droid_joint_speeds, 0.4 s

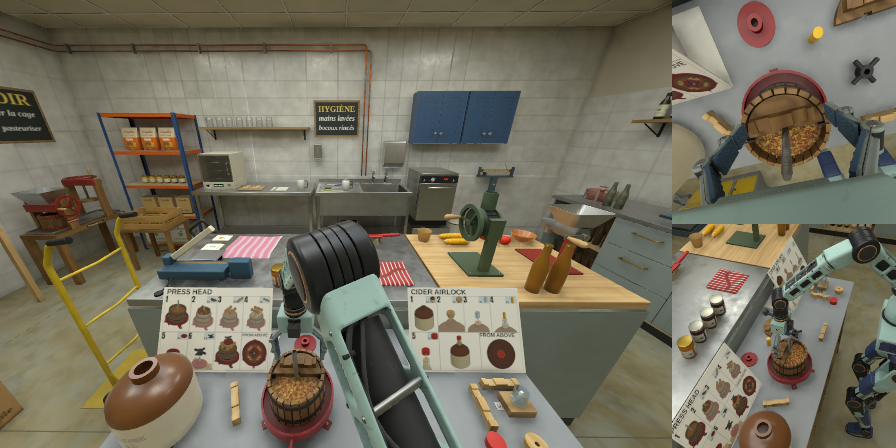R joints -34 41 -9 92 8 48 22, 508 247 179, 0 0 -100, -1 -100 0, 125. Torso joints 403. Base. Camera 13 135 817, 93 0 -37, 0 -100 0

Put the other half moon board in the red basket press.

[0.36, 0.07, 0.00, -0.17, 0.00, 0.09, -0.35, 0.07, 0.000, 0.000, 0.000, 0.000]
